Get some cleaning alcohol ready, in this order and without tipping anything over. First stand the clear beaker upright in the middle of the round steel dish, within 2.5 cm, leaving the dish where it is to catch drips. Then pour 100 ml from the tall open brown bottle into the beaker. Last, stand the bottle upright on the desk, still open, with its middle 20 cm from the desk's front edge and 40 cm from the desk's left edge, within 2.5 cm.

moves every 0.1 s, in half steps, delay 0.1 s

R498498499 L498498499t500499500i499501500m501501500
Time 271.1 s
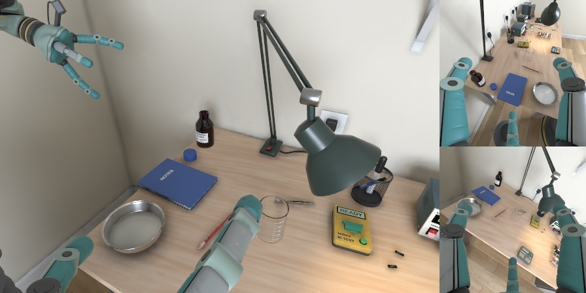C535 R493552270520544588596511473142t500418647i571541647m429541647e468578173 L429551402587547487509458410142t500582647i571459647m429459647e410479367

L507502495497498500500t500491500i492505500m508505500
L520510488492496504500t500488500i490506500m510506500
L544522477484492507500t500489500i490505500m510505500
L570536464474488513500t500492500i490505500m510505500
L593548454468484518500t500494500i491505500m509505500
L607558447464480520500t500495500i497502500m503502500
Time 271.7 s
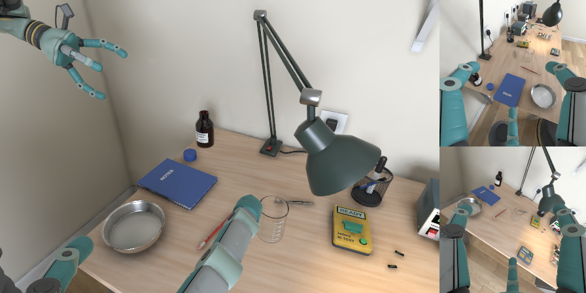C535 R493552270520544588596511473142t500418647i571541647m429541647e467578173 L435554400586549486513453413120t500568647i559466647m441466647e414480364

L615562443460478522500t500495500i497502500m503502500
L616564442458478520500t500502500i496503500m504503500
L616564442457478522500t500494501i484509500m516510500
L616564442458478520500t500497500i499501500m501501500
L616564442458478520500t500491500i493504500m507504500
